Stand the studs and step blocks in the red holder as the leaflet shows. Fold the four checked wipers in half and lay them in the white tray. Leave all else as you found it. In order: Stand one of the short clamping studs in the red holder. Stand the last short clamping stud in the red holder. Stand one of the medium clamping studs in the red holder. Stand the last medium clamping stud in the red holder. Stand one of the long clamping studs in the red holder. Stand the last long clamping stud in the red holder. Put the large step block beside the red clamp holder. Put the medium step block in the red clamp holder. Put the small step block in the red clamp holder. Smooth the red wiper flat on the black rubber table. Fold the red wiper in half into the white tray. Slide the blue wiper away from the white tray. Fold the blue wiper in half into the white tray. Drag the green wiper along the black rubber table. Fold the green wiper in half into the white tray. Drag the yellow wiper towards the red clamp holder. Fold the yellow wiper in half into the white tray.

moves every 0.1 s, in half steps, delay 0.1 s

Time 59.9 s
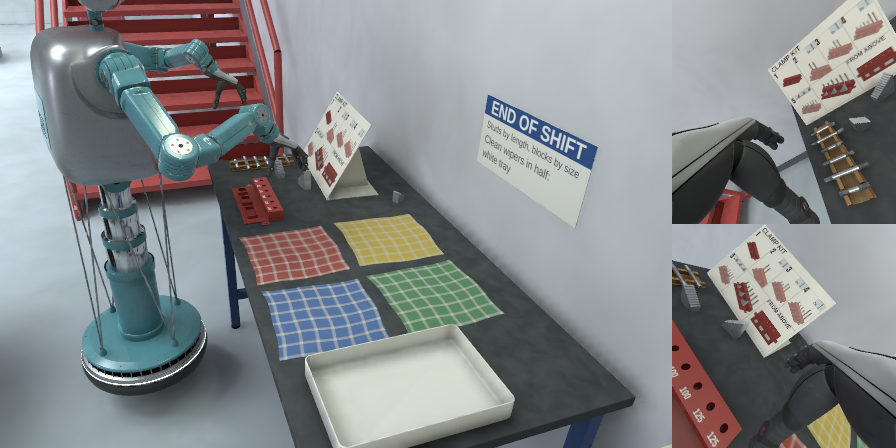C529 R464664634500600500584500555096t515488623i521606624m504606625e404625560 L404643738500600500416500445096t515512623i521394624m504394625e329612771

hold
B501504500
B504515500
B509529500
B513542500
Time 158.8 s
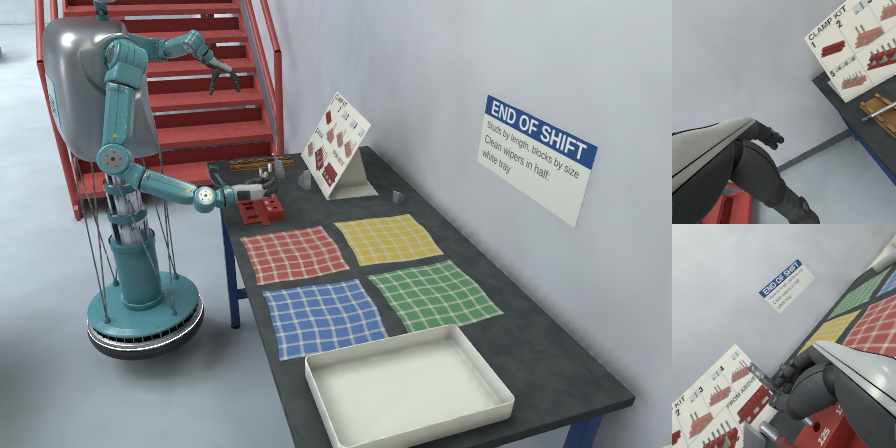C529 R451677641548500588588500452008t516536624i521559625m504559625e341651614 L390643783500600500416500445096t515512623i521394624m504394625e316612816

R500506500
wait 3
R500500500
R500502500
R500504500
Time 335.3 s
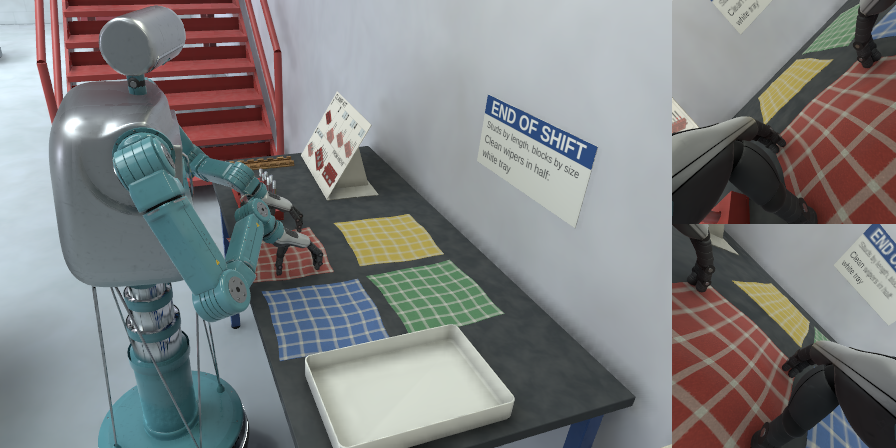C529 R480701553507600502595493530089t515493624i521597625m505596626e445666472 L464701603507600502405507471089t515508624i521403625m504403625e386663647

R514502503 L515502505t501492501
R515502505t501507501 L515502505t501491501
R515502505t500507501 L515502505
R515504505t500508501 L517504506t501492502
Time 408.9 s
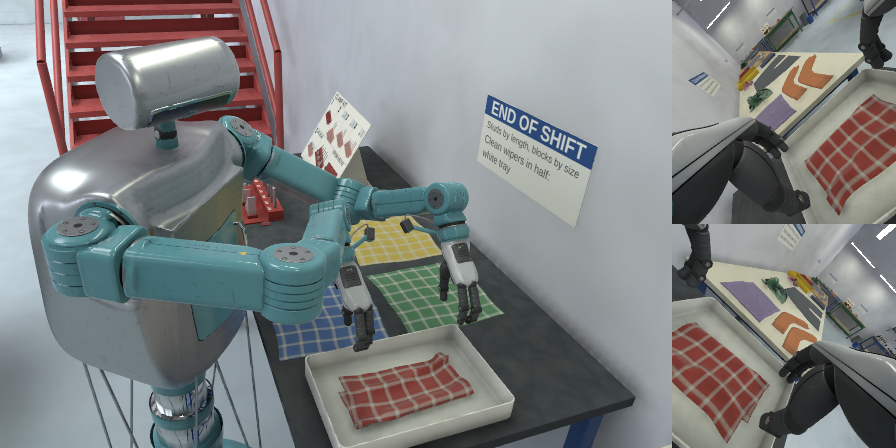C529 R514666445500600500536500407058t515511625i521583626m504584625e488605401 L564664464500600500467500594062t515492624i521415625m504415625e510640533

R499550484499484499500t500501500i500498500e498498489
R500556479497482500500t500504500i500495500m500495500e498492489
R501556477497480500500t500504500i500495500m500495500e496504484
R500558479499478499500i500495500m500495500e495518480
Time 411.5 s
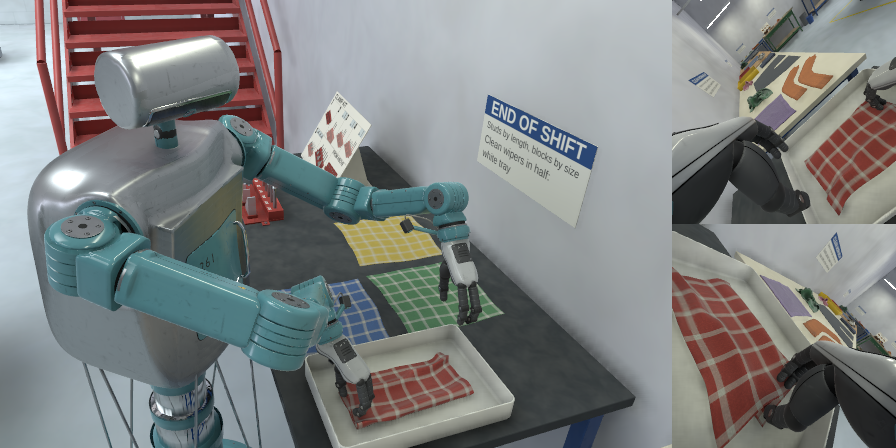C529 R513700436502600497563497422037t515521624i521572625m504572625e484620393 L564664464500600500467500594062t515492624i521415625m504415625e510640533

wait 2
R500502500
R500504500
R500504500
R500504500
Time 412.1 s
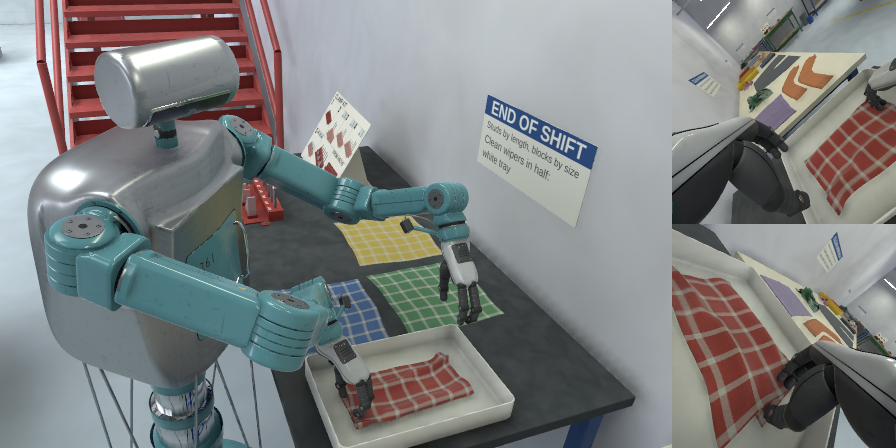C529 R513701436502600497563497423036t515521624i521572625m504572625e484620394 L564664464500600500467500594062t515492624i521415625m504415625e510640533

R500506500t500500501
hold
R499504499
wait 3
R501504499t500497500i500501500m500502500
hold
R500504497t500495500i500503500m500503500
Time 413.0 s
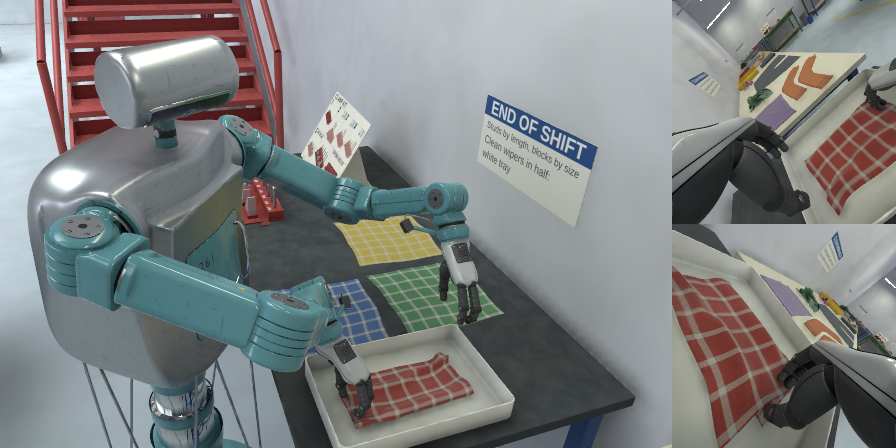C529 R513701436502600498563497423036t515522625i521573625m504572625e484620393 L564664464500600500467500594062t515492624i521415625m504415625e510640533

R500502497t500495500
R502504496t500493500i500504500m500503500
R503504497i500502500
R502504496t500493500i500503500m500504500
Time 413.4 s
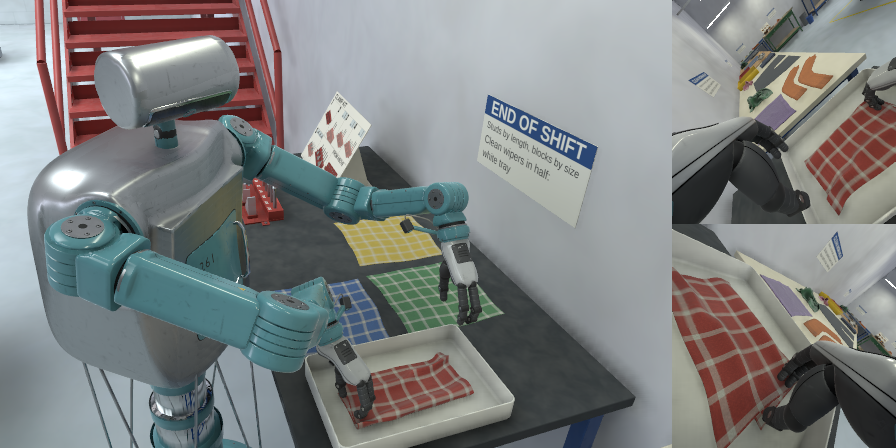C529 R513701435502600498563497422043t515518624i521576625m504575625e484620393 L564664464500600500467500594062t515492624i521415625m504415625e510640533

R502502496m500503500
R503504497t500493500i500503500m500504500
R503504497t500494500
Rt501493500i500504500m500503500
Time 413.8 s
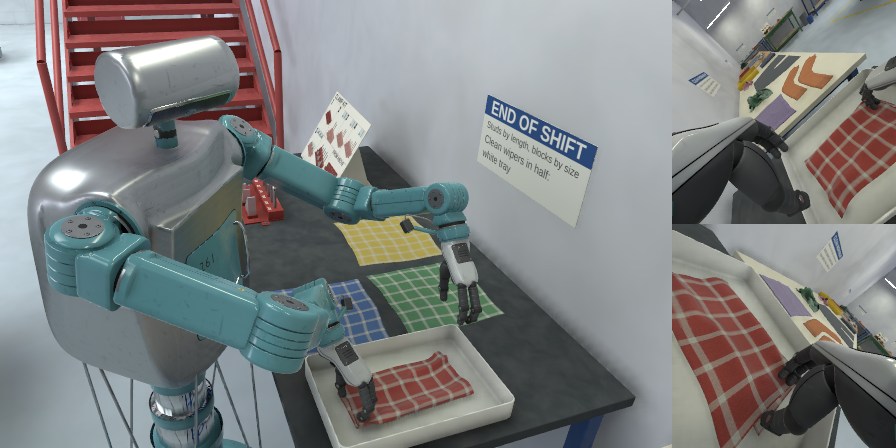C529 R514701434502600497563497422051t515513624i521579625m504579625e484620392 L564664464500600500467500594062t515492624i521415625m504415625e510640533

R501504499i500503500
R503504497t501494500i500504500m500504500
Ri500502500m500503500
R502504496t501495500i500503500m500504500
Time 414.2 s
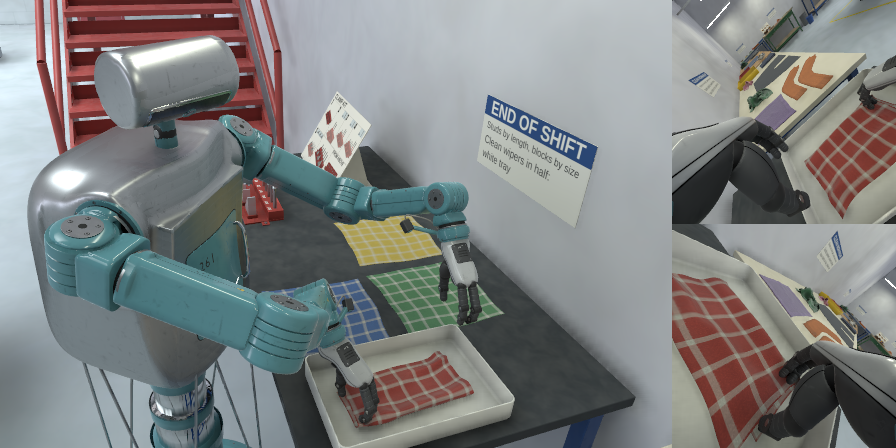C529 R515701434502600498563497422060t515508624i521582625m504582625e484620392 L564664464500600500467500594062t515492624i521415625m504415625e510640533

hold
R503504497i500503500
hold
R501504499i500501500
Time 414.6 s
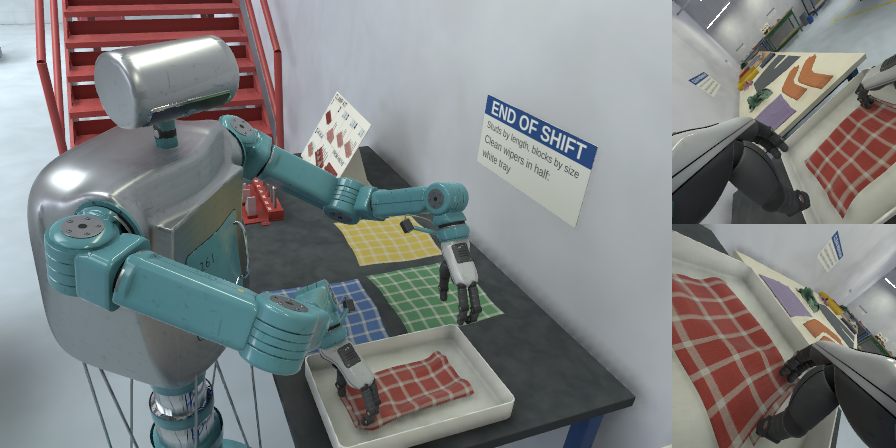C529 R515701433502600498563497423066t515505624i521585625m504585625e484620391 L564664464500600500467500594062t515492624i521415625m504415625e510640533

Rt500499500
Rt500501500
hold
Rt500502501
Rm500501501
Rt501503501
Rt501501500i500499500m501500500
Rt501506500i500496500m500498500
R500500500500500500500t501511500i500493500m500496499
Rt501515500i499491500m500495500
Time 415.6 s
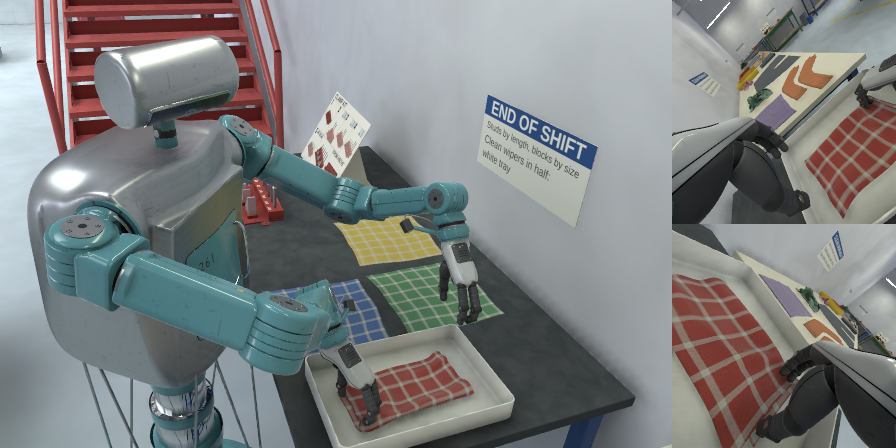C529 R515701433502600498563497423066t515505625i521585625m504586625e484620391 L564664464500600500467500594062t515492624i521415625m504415625e510640533

R501498499499500499500t500510499m500495499
R500490497i500495500m500495500
R500482500m500495500
R500472503500498500500t500497500i500501500m500499500
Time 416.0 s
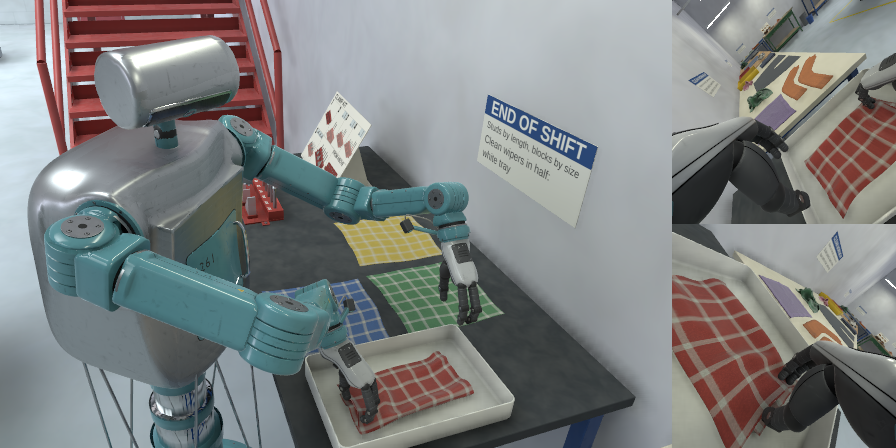C529 R515700433502600497563497423045t516518624i521576625m504580625e484619391 L564664464500600500467500594062t515492624i521415625m504415625e510640533

R500464503i500503500
R500454506500496500500t500490501i500510500m500508501
R500448511501494501500t500497501i500504500m500502501
R499440514501492501500t500493500i500507500m500506500e506458497
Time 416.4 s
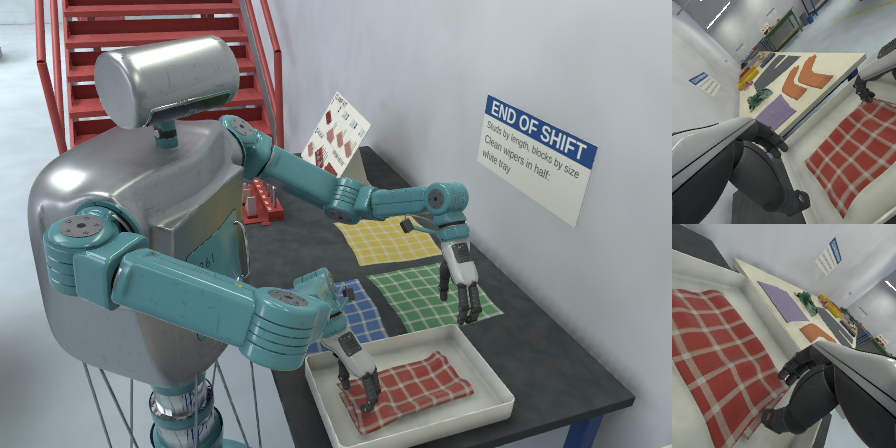C529 R515692434502600498565497424050t516514624i521579626m504580625e484615389 L564664464500600500467500594062t515492624i521415625m504415625e510640533

R501436516501490501500t500499500i500501500m500501500
R501432516501490501500t500493500i500507500m500507500
R501434516500490503500t500489500i500511500m500511500
R499440514500492503500t500489500i500511500m500511500
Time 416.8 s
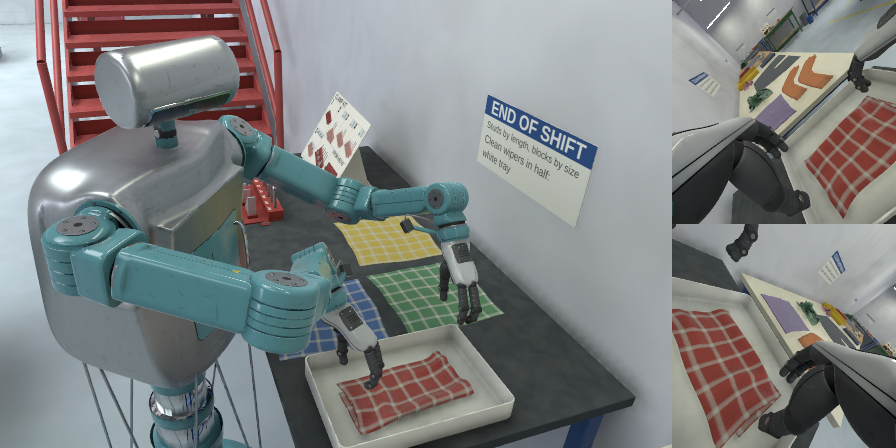C529 R515679437502600499570498428061t515509625i521585626m504585626e485607388 L564664464500600500467500594062t515492624i521415625m504415625e510640533

R501450513501492501500
R500464508e500472500
R500476506500498500500
R500488503500498500500
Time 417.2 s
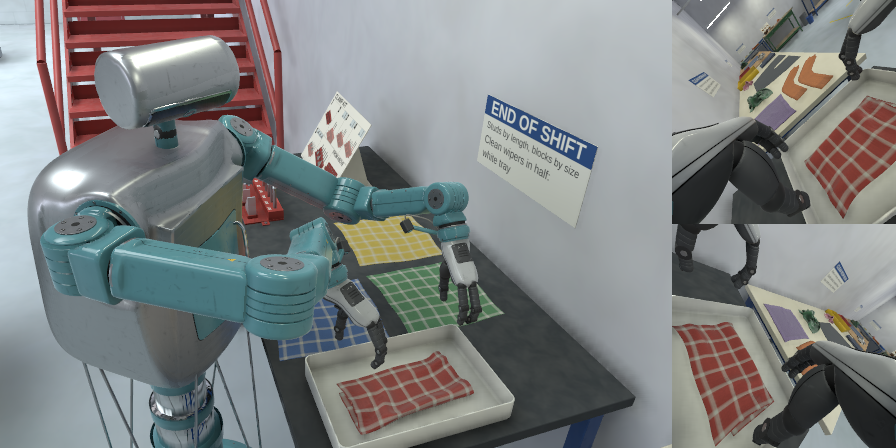C529 R515668440501600499573499432083t515498625i521595626m504595626e485599388 L564664464500600500467500594062t515492624i521415625m504415625e510640533

hold
hold
hold
R500502497500498500500 L496502501500496500500t500501500i500498500m500498500
